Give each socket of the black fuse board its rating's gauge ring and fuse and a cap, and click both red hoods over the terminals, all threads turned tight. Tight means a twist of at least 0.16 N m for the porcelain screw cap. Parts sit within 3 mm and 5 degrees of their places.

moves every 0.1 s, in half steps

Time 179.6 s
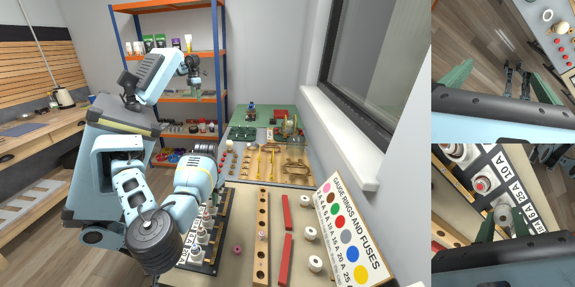C528 R485639392499600499418500557032e463592319 L463581551500600500537500407110e394551576

R500500500500612500500
R500500500500614500500
R500500500500614500500
R500500500500612500500
R500500500500612500500
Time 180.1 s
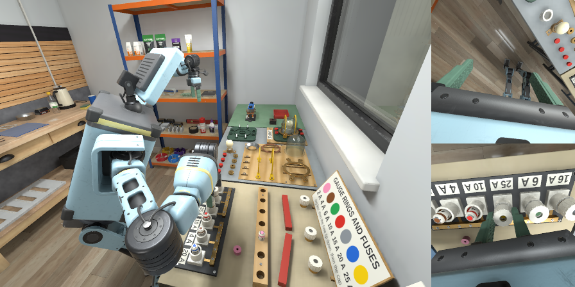C528 R485640392499600500508500600032e463592319 L463581551500600500537500407110e394551576

R500500500500614500500
R500500500500614500500
R500500500500612500500e499492499 Le499500499
R500500500500612500500 Le501506501
R500500500500612500500
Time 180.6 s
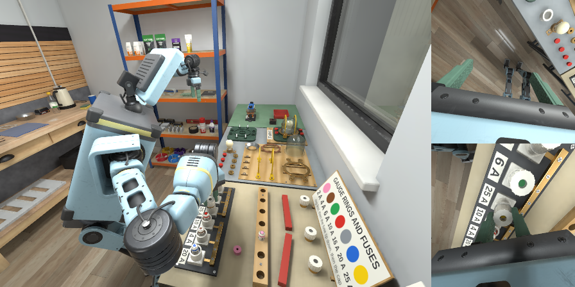C528 R485640392499600500594501534032e463591319 L463581551500600500537500407110e394552576

R500500500500570500500
R500500500500524500500
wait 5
R500502500
hold
hold
R500502500500454500510
